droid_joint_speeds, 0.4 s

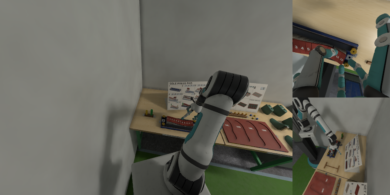R joints 44 33 103 3 51 103, 431 -348 917, -5 11 -99, -86 -50 -1, 41, tips 0 -29 146, 110 -36 130, 16 23 147, -16 24 146, -117 -38 125. Torso joints 683. Base. Camera 22 166 1634, 70 -16 -69, -23 -97 0

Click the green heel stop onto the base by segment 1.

[-0.44, -0.20, 0.24, 0.01, -0.14, -0.83, 0.74, 0.000, 0.000, 0.000, 0.000, 0.000, 0.000, 0.000, 0.000, 0.000, 0.000, 0.000, 0.000, 0.000, 0.000, 0.000, 0.000, 0.000, 0.000, 0.000]
